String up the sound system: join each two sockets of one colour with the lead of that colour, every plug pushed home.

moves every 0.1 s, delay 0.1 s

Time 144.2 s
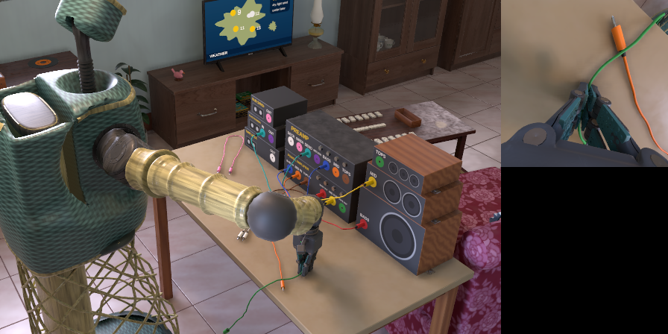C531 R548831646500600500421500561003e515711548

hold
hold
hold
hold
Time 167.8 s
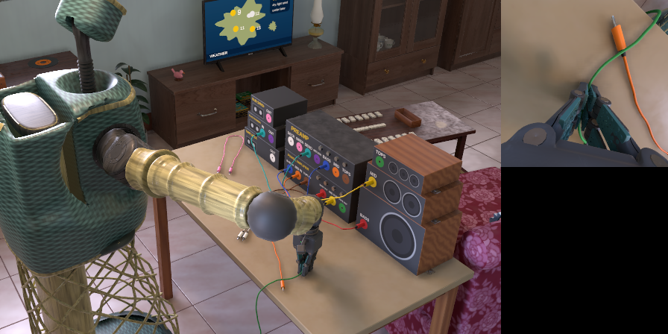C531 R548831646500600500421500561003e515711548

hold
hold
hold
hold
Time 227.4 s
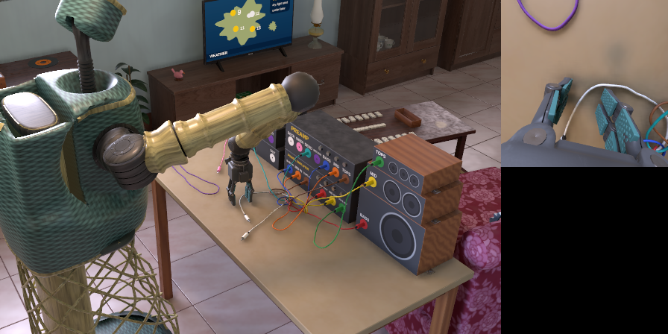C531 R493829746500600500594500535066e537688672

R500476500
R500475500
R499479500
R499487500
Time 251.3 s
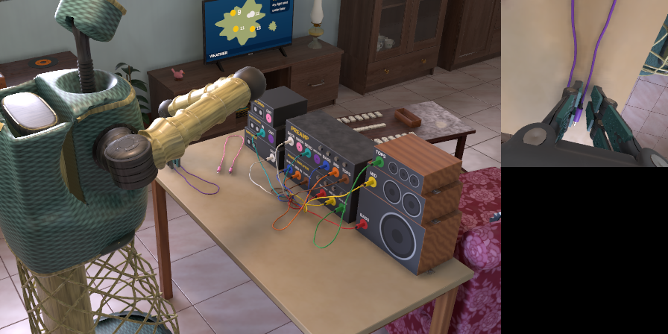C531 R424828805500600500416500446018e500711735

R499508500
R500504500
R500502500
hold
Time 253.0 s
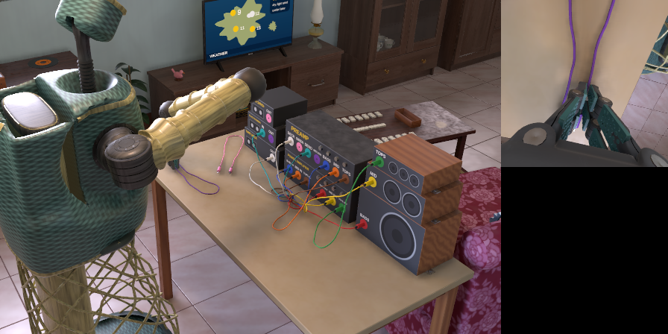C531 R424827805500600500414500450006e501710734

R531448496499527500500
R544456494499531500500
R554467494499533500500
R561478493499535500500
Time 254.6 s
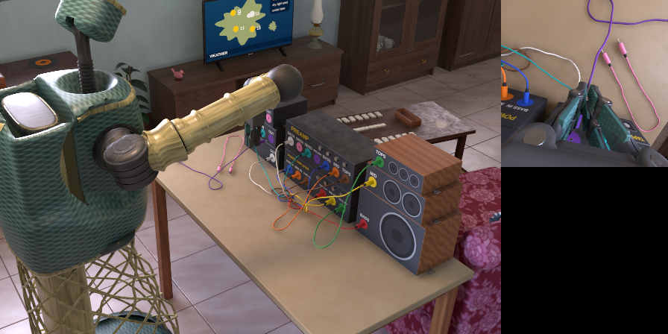C531 R506802803498600499445500583006e527694697

R500499501
hold
hold
hold
R501499501500502500500
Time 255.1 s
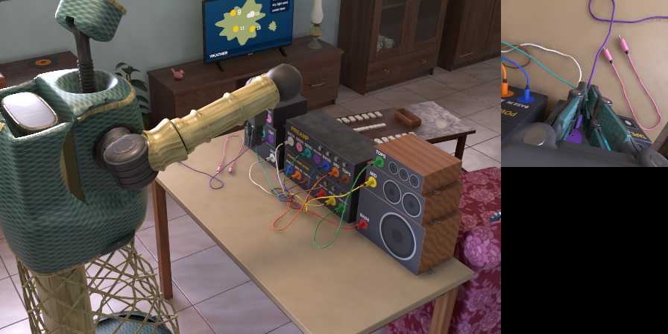C531 R507802804498600499445500583006e527693698

R503499502500503500500
R504499503
R504500504
R505500504
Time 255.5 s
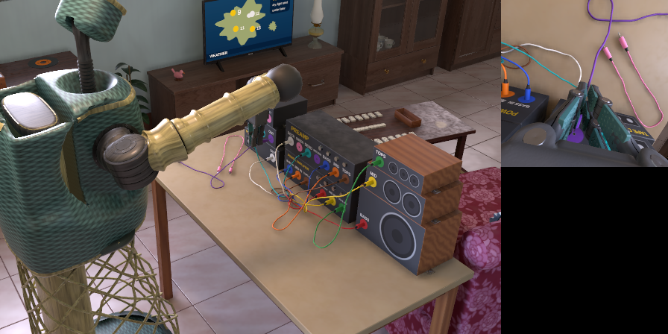C531 R508802804498600499447500585006e527693698

R504500503
hold
R501500501
hold
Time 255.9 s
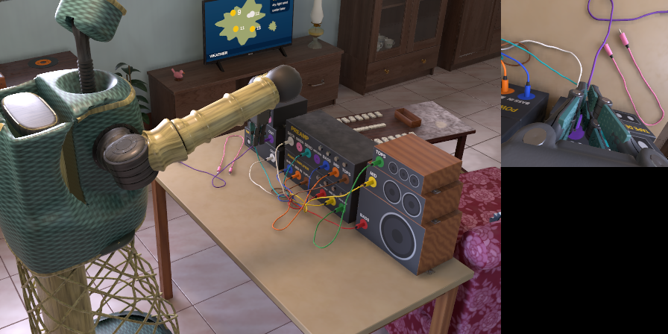C531 R509802806498600499447500585006e527694699

hold
R504500502
R507500504
R508500505
R508500505
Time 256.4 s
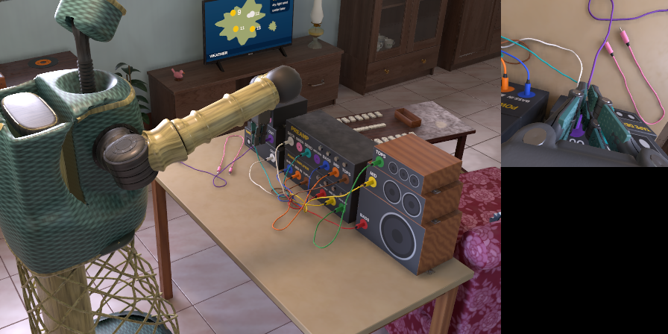C531 R511802807498600499447500585006e527695699

hold
hold
R502500501
R500500500501500499524
R500500499
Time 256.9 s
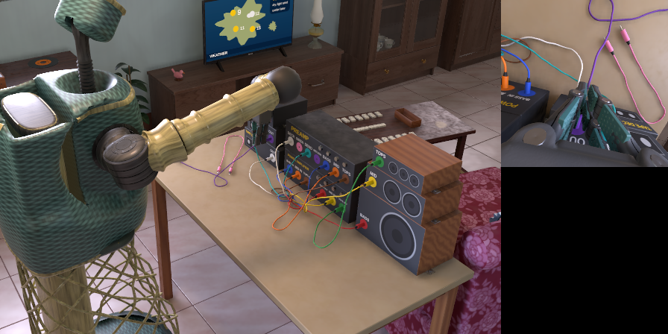C531 R511802807498600498447500585006e527696700

hold
hold
R498498499
R493490496
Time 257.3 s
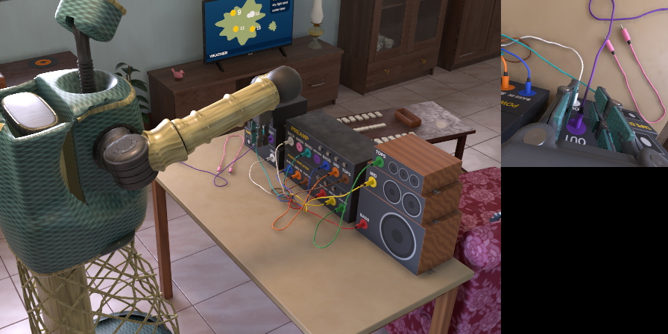C531 R511802807498600499447500585030e527695699

R486479491
R479471487
R476469485
R479476486
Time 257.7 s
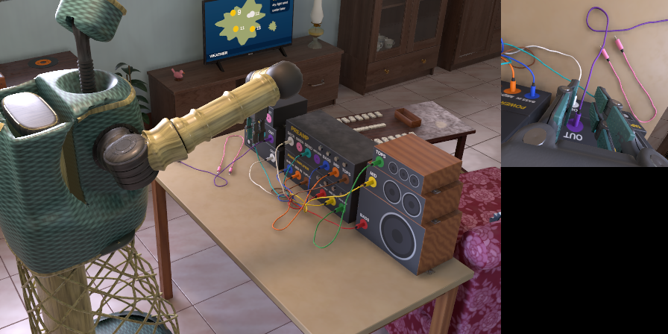C531 R506794803499600499447500585030e527689696

R484486489e497484494
R491494495
hold
R499500500
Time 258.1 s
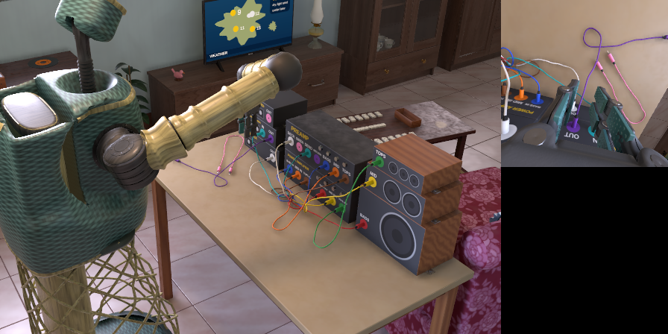C531 R499787799499600499447500585030e526681693

hold
B500500501
B500500508
B500500522
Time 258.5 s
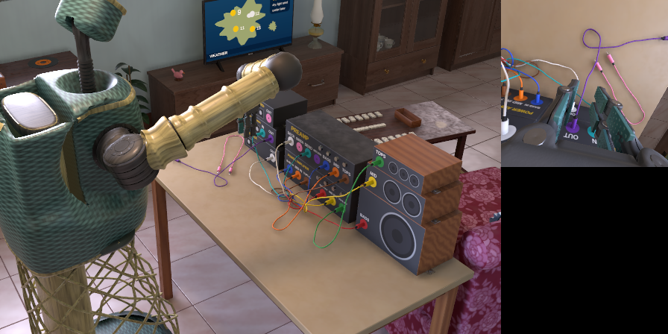C531 R498787799498600499447500585030e526682693

B500500538
R498500502 B500500551
R498500502 B500500561
B500500567
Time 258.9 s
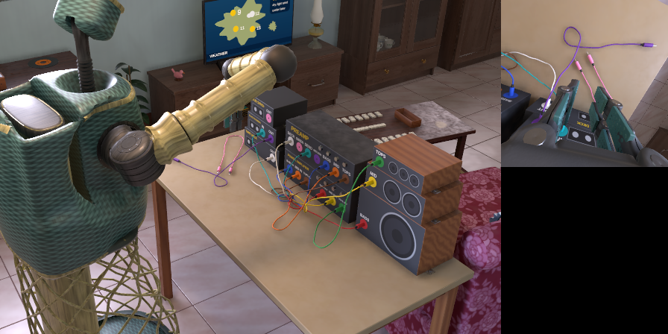C531 R481787814498600499436500577030e523682709

R499500501 B500500570
B500500568
B500500562
B500500553
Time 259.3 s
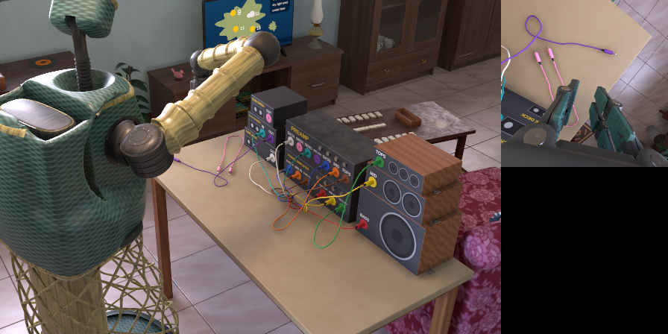C531 R449787834499600498422500562030e511682739

R501499499 B500500541
B500500525
R501500499 B500500510
R502500498
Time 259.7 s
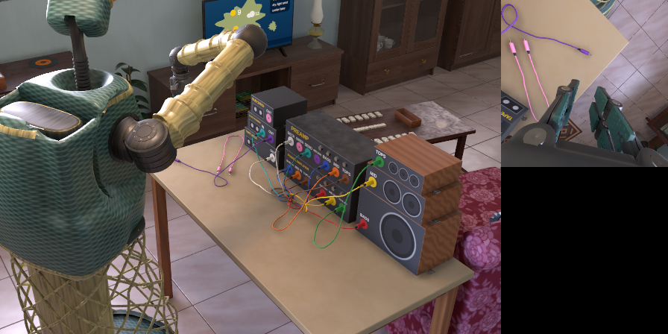C531 R431787841499600498416500554030e501682756

hold
hold
hold
R500504489500494500500
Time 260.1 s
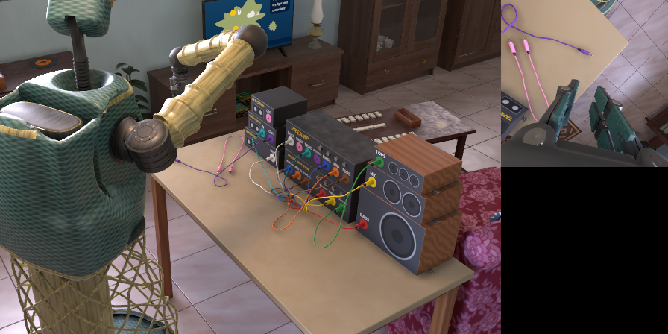C531 R432787840499600498416500554030e502682756

R502510478500486500500
R503516472500477500500
R502521470500470500500
R501524472500467500500
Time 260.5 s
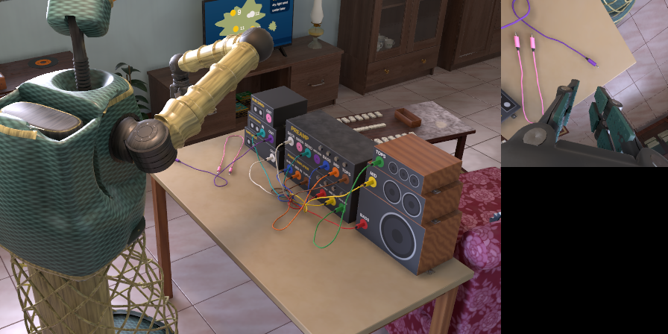C531 R433792831500600499405500530030e506683753

R501524475500466500500
R501525477500465500500
R501527479500466500500e510515497
R501529483501466500500e508516499
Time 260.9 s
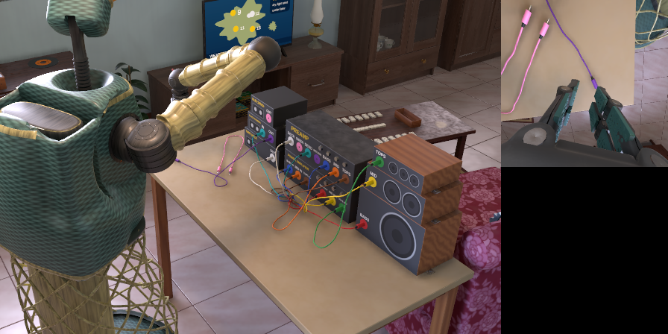C531 R433804820500600499402500478030e513690751

R501531485501466500500e507519500
R501533488500468500500e504521503
R500532491500472501500
R500526496500480501500
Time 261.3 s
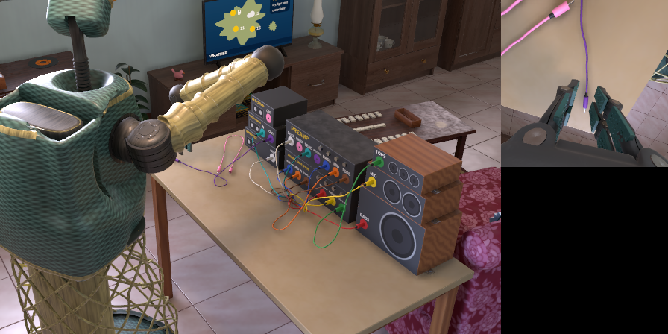C531 R434817814500600500424500435030e515698751

R500520498500488500500
R500512499500494500500
R499506499500498500500
hold
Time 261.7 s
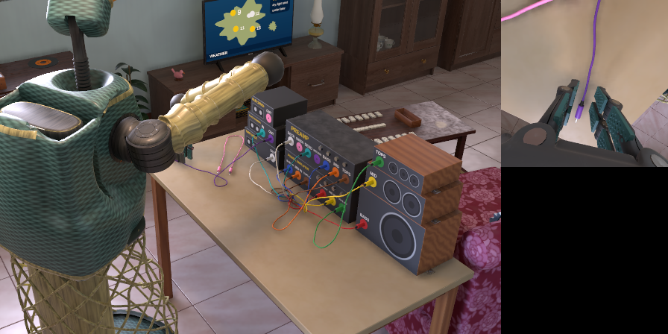C531 R434825813500600500436500423030e516704752

R500500500
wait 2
R499505500500500500488
R498510499500499500500
R499512499
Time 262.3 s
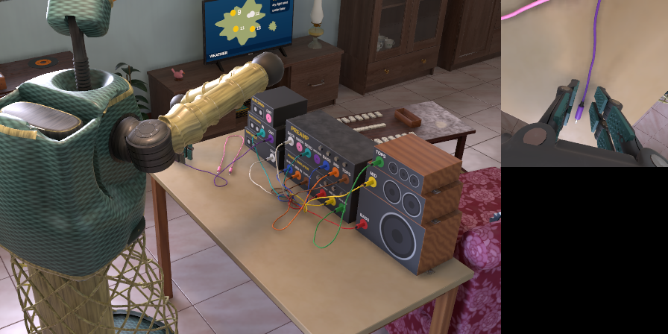C531 R434826813500600500436500423028e515705753

R500510500
R500508500
R500505499
hold
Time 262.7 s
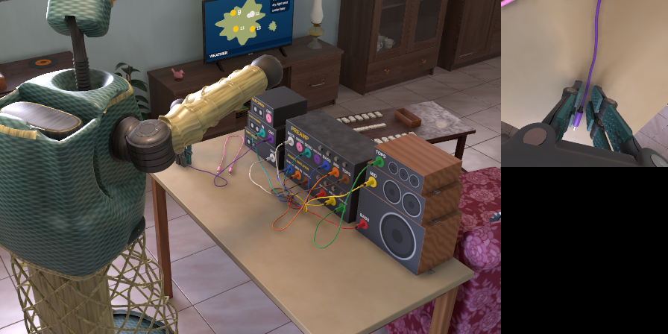C531 R434831813500600500437500422018e515708754

R499502500
hold
hold
R499501500500500500491
R499501500500500500491
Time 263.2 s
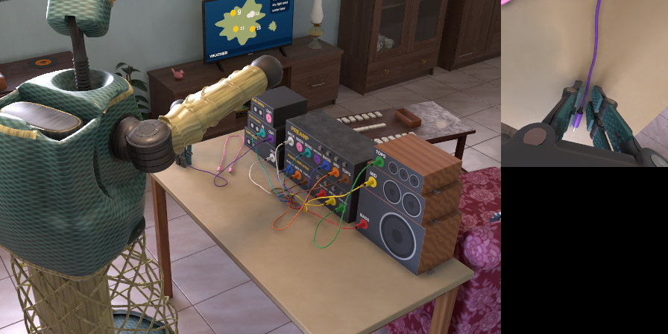C531 R434831813500600500437500422018e515708754

R499501500500500500491
R499501500500500500491
hold
R500501500
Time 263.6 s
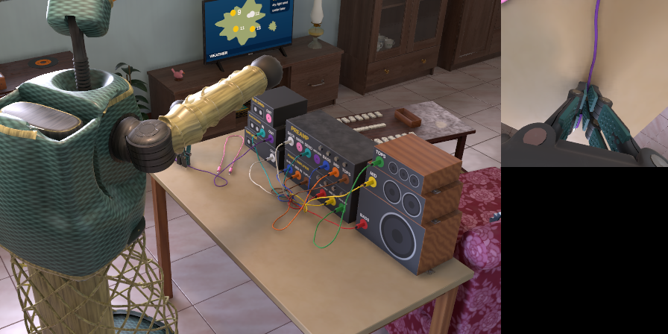C531 R433831813500600500437500422006e515708754

R501492499500501500500
R503476498500504500500
R509460494500508500500
R517449488499513500500
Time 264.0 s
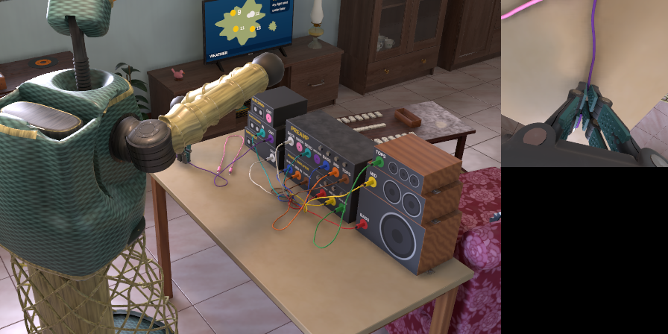C531 R434824812500600501434500425006e516705752

R526447481499517500500
R535451475499520500500
R541459470499523500500
R545465467499525500500
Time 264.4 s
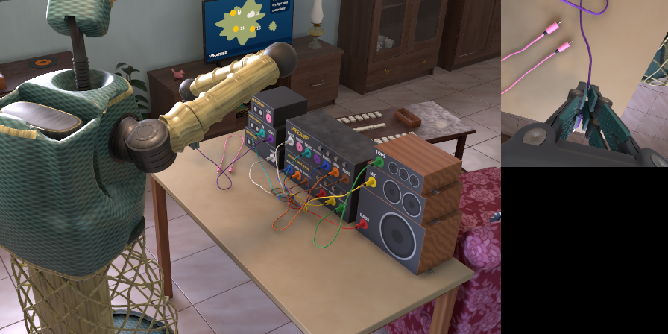C531 R447803803500600501416500446006e526690737

R548470466499525499500
R550473465499526499500
R552477463499528499500
R553480463499528500500
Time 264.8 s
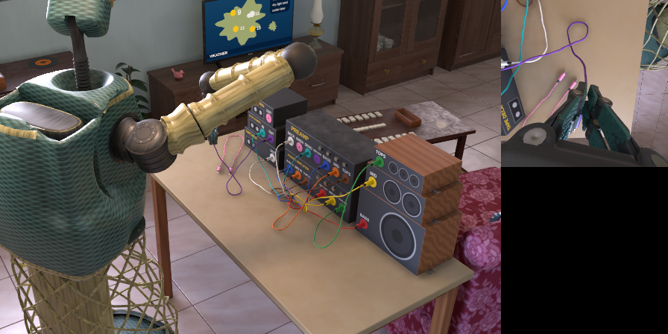C531 R468790788500600501402500481006e538681711

R553483462499528500500
R553486462499528499500e519505431
R553488462499528499500
R554489463499528499500
